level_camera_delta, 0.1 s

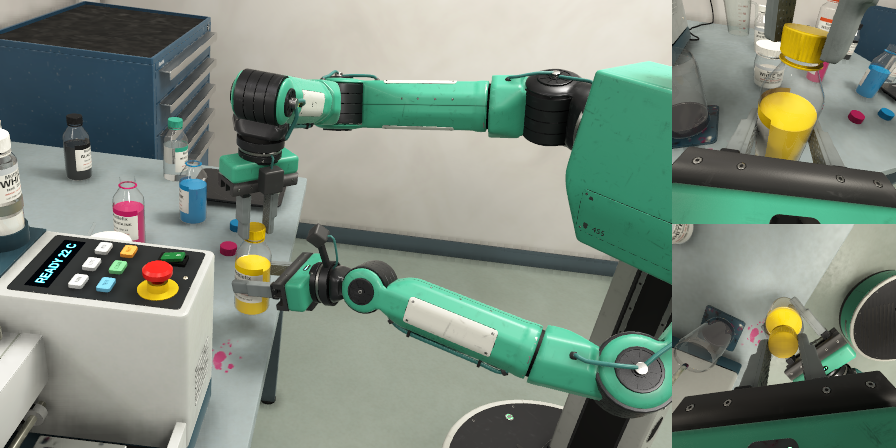R -73 462 847, 0 100 0, 80 0 59, 32. L -77 557 850, -90 25 36, 37 0 93, 55. Camera 650, 5 46 89, 99 -11 0

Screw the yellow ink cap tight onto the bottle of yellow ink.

R500499501500502500490 L499499499501497500540
